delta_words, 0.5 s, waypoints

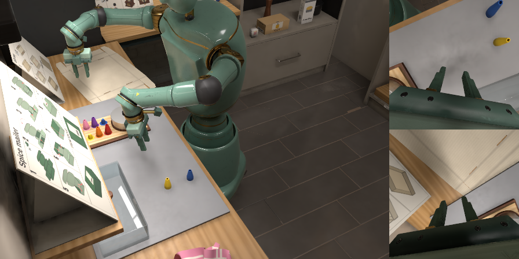R -505 943 1417, 0 100 0, 100 0 8, 36. L -191 987 1019, 18 98 -2, -15 0 -99, 40. Base. Camera 1084, 0 67 74, 100 0 0

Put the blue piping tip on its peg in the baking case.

R right 0 L right 170 down 27 near 99 tipnear 2 cw 5 tipright 10 B500500500
